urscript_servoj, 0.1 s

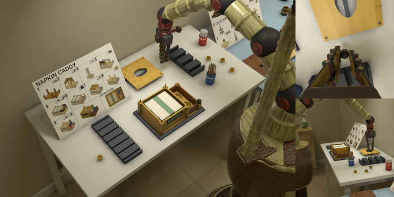R joints -17 48 14 71 0 45 -77, 726 215 83, 3 0 -100, 100 7 3, 20. Torso joints 287. Base. Camera -621 863 1447, 61 -25 -75, -38 -92 0
servoj([-0.2999, 0.8343, 0.2459, 1.2404, -0.0038, 0.7885, -1.3404])
rq_move(217)
set_torso([0.287])
set_base([0.000, 0.000, 0.0000])

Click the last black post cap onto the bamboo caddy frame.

servoj([-0.3264, 0.6899, 0.3029, 1.4022, -0.0061, 0.7273, -1.3470])
rq_move(255)
set_base([0.000, 0.000, 0.0001])
